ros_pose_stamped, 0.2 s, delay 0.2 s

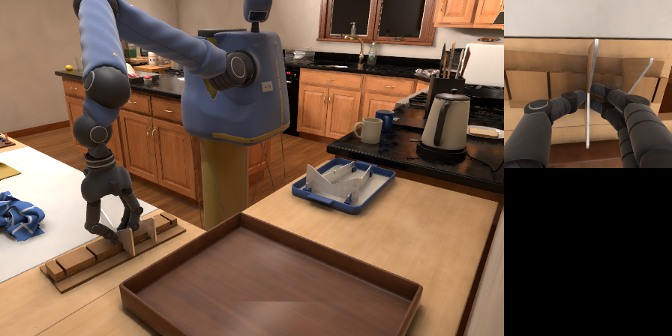R 327 -989 54, 0 8 -100, 12 99 8, 6, tips 0 -15 175, 15 14 177, -15 14 177. Base. Camera 1023 -1420 537, -53 76 -38, 82 57 1
pose: {position: {x: 0.3265, y: -0.9892, z: 0.0542}, orientation: {x: -0.061, y: -0.997, z: -0.039, w: 0.000}}
gripper: {position: 0.0060}
thumb: {thumb_x: 0.0000, thumb_y: -0.0147, thumb_z: 0.1747}
index: {index_x: 0.0152, index_y: 0.0140, index_z: 0.1768}
middle: {middle_x: -0.0152, middle_y: 0.0136, middle_z: 0.1770}
base: {forward: 0.0000, left: 0.0000, turn_left: 0.000}

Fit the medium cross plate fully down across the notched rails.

pose: {position: {x: 0.3269, y: -0.9889, z: 0.0544}, orientation: {x: -0.060, y: -0.997, z: -0.039, w: 0.000}}
gripper: {position: 0.0032}
thumb: {thumb_x: 0.0000, thumb_y: -0.0148, thumb_z: 0.1771}
index: {index_x: 0.0152, index_y: 0.0109, index_z: 0.1781}
middle: {middle_x: -0.0152, middle_y: 0.0112, middle_z: 0.1784}
base: {forward: -0.0001, left: 0.0002, turn_left: 0.000}
